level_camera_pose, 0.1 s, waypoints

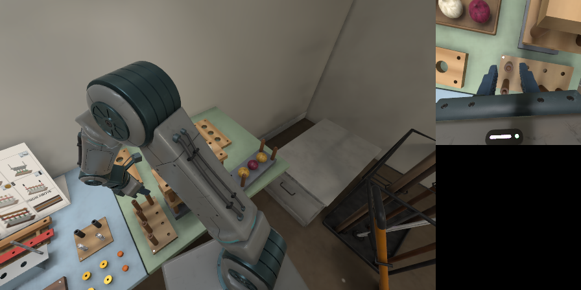R -283 628 359, 22 94 27, 79 -1 -62, 36. Base. Camera 771, 0 73 68, 100 0 0
R429657340522594527579499438036 B500500500

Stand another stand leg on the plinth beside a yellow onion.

R430660340520594528581500441036
